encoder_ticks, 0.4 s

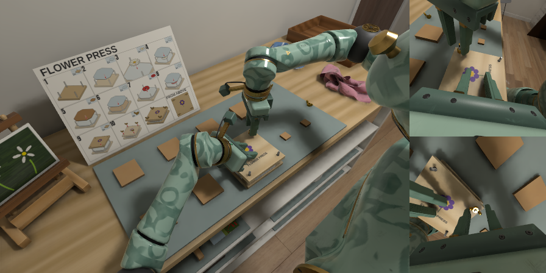R joints 111 31 -92 105 -121 108 -20, 509 -112 71, 0 0 -100, 85 -52 0, 33. L joints 64 28 -55 116 -121 76 -45, 453 -41 64, -3 -80 -59, -100 5 -1, 30. Torso joints 185. Base. Camera 173 319 595, 55 -41 -73, -63 -78 -3
3306,2406,996,3242,673,3278,1824,33,2780,2372,1421,3366,675,2908,1539,30,185,0,0,2048

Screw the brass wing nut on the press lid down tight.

3313,2403,980,3248,686,3256,1709,27,2781,2371,1413,3363,667,2910,1539,30,184,0,0,2048
